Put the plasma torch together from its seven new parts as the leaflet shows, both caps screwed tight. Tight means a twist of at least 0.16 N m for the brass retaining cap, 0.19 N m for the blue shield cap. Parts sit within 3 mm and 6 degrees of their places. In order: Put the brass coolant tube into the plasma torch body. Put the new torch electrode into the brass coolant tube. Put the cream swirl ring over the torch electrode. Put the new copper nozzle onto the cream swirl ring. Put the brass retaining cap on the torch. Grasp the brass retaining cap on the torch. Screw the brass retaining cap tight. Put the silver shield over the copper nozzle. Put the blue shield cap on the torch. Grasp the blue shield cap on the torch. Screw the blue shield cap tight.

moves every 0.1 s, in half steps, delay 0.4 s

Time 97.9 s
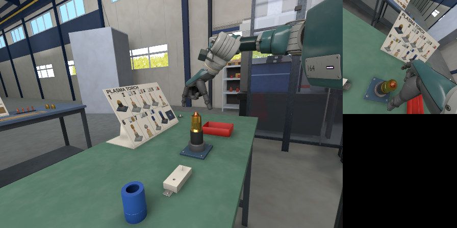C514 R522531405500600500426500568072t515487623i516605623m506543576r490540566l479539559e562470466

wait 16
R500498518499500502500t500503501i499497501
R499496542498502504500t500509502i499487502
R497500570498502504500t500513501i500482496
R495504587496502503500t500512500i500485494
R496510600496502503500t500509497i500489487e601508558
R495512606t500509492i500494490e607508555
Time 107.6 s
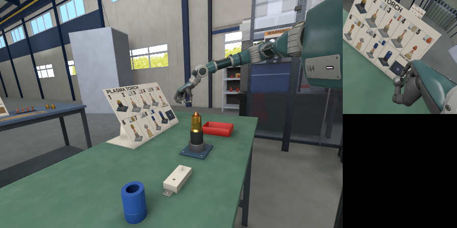C514 R516545493494599484405499531018t517523607i517568608m506545563r490543557l478542552e623479490

R508478393500476500500
R507478390498476499500
R507480390498474499500
R506482392500472500500
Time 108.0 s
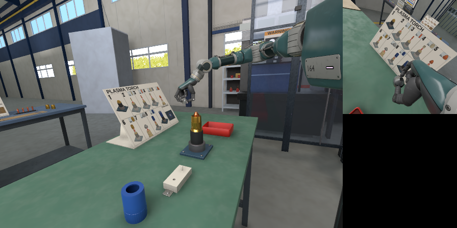C514 R517539470497598483401500512018t517523607i517568608m506545563r490543557l478542552e623479490

R507484390500472500500
R507484390500472500500
R509486391500472500500
R508488393498470499500
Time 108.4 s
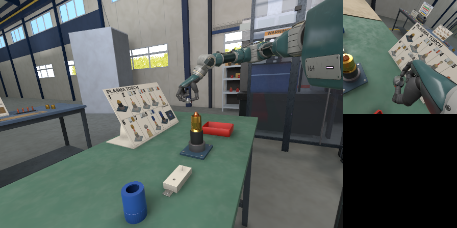C514 R519535447501598482400500494018t517523607i517568608m506545563r490543557l478542552e618479490

R507492403498470499500
R506496419500474500500
R505498444499480502500
R503500466499484502500
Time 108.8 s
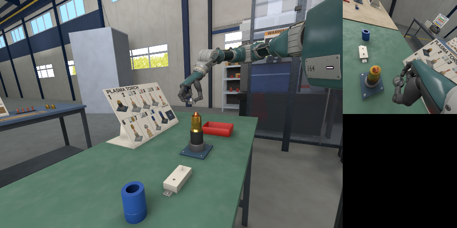C514 R521532424504599484404500473018t517523607i517568608m506545563r490543557l478542552e607480489

R503500484500490500500
R502500492
R501500498500498500500
R501500498
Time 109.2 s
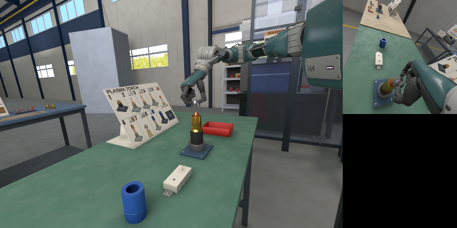C514 R522531407508598485411500455018t517523607i517568608m506545563r490543557l478542552e595480486

hold
hold
hold
hold
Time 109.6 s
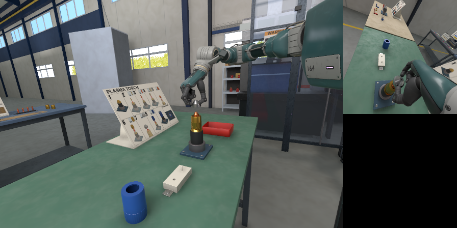C514 R522531405509598485413500450018t517523607i517568608m506545563r490543557l478542552e594481486

R501500498
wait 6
R502502496
R502506496
R504510497499500502500
R503510499500500504500
R503510499
R504510497t499505498i502492497m500501499r500501499l500500499
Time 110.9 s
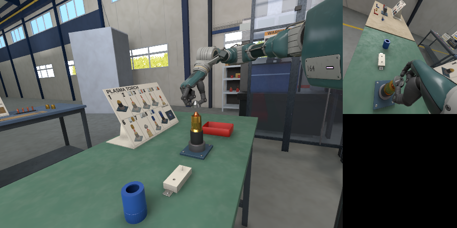C514 R522532405508598485413500450018t517523607i517568608m506545563r490543557l478542552e594481486

R502510496
R502510496
R501510498
R501510498
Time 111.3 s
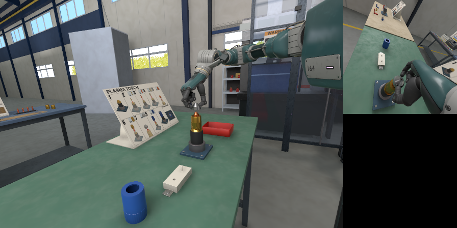C514 R522534406507599485413498450018t517523607i517568608m506545563r490543557l478542552e595482486

R502510496
R502510496
R502510496
R501510498
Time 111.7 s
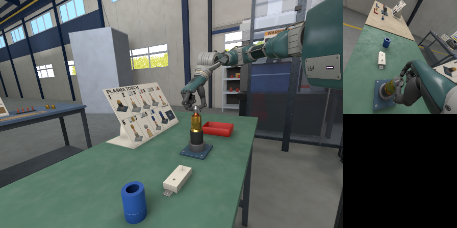C514 R522537406507599485413498450019t516523607i518568608m506546562r490543556l478542551e595483486

R501510498
R502510496
R502508496
R502498496
